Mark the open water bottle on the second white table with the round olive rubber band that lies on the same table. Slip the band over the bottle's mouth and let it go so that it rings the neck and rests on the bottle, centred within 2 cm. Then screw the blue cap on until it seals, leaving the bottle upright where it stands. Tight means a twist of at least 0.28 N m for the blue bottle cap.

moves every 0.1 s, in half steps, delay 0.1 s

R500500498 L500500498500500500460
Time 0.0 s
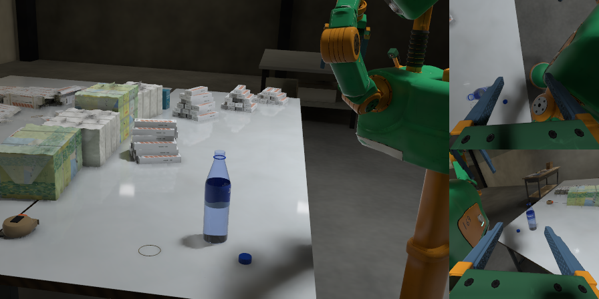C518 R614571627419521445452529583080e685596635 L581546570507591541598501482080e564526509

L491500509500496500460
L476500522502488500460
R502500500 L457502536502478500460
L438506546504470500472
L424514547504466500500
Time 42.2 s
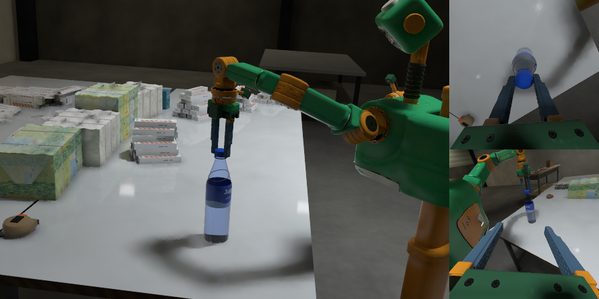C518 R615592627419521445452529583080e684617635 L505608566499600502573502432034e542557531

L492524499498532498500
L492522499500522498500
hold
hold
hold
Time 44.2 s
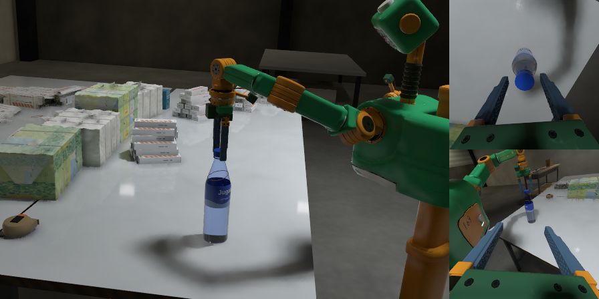C518 R614592627419521445452529583080e685617635 L505609566500600501527501404061e542558530

L510468497500488500500
L524458496500480500500
L543454490500474500500
L563460484500470500500
L577470481500468500500e526488457
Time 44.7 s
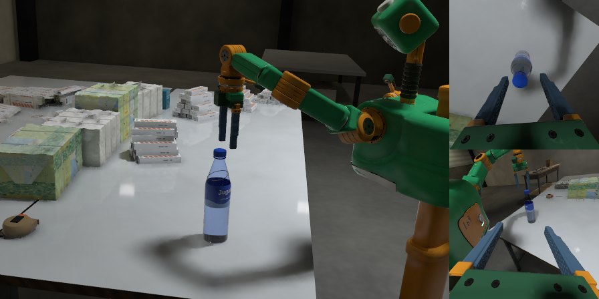C518 R613592627419521445452529583080e685617635 L511599564499600502544502410061e544555528

L579480483500470498500e532482459
L575488483500474496500e531484465
L557494487500480496500e526486476
L539496490500486496500e523484486
L522498494500492496500
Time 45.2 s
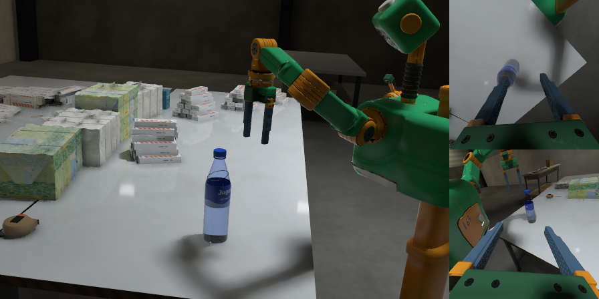C518 R614592627419521445452529583080e685617635 L529595560498600501564502423061e552552517

hold
hold
hold
hold
hold
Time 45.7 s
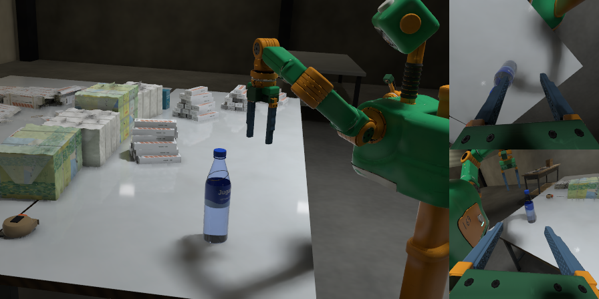C518 R613592627419521445452529583080e685617635 L530595560500600501566501425061e554550516

hold
hold
hold
hold
hold
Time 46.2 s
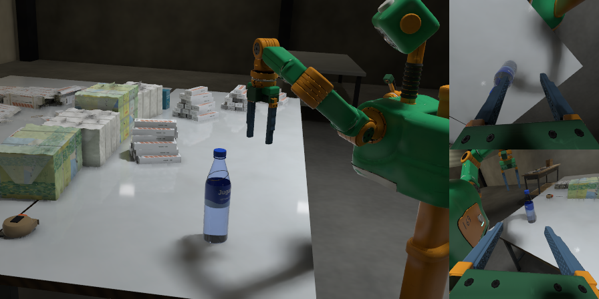C518 R614592627419521445452529583080e685617635 L530595560500600501566501425061e554550516

done
